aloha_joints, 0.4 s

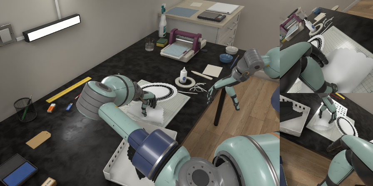R joints 97 39 -83 118 -93 77 -138, 452 -64 179, -22 -10 -97, 75 62 -23, 96, tips 15 -12 123, 21 106 124, 4 107 125, -13 107 122. L joints 107 39 -134 82 -43 22 142, 648 202 32, 5 -5 -100, -66 75 -8, 55, tips 18 -13 125, 21 -83 125, 4 -83 125, -13 -84 122. Torso joints 279. Camera -210 395 773, 80 -14 -59, -18 -98 -1
[1.873, 0.681, -2.335, 1.439, -0.751, 0.381, 2.485, 0.57, 0.018, -0.013, 0.125, 0.021, -0.083, 0.125, 0.004, -0.083, 0.125, -0.013, -0.084, 0.122, 1.700, 0.684, -1.446, 2.053, -1.624, 1.351, -2.405, 1.00, 0.015, -0.012, 0.123, 0.021, 0.106, 0.124, 0.004, 0.107, 0.125, -0.013, 0.107, 0.122, 0.279]

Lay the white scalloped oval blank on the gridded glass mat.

[1.903, 0.680, -2.383, 1.472, -0.763, 0.345, 2.538, 0.76, 0.018, 0.000, 0.124, 0.021, -0.089, 0.125, 0.004, -0.088, 0.125, -0.013, -0.089, 0.122, 1.699, 0.684, -1.446, 2.052, -1.624, 1.350, -2.407, 1.00, 0.015, -0.012, 0.123, 0.021, 0.106, 0.124, 0.004, 0.107, 0.125, -0.013, 0.107, 0.122, 0.279]
